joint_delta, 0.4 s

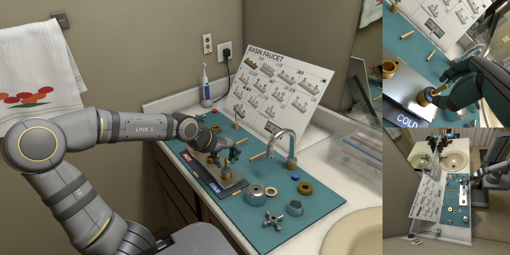R joints -47 31 -114 132 19 24 20, 223 -345 101, 4 -9 -100, -8 -99 8, 27, tips 13 20 104, 20 59 105, 5 59 105. Torso joints 451. Base. Camera -302 -14 630, 77 -35 -54, -47 -87 -11

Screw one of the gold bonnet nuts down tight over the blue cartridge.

R465501382385483648448527t500486500i500513500m500513500 B500500500
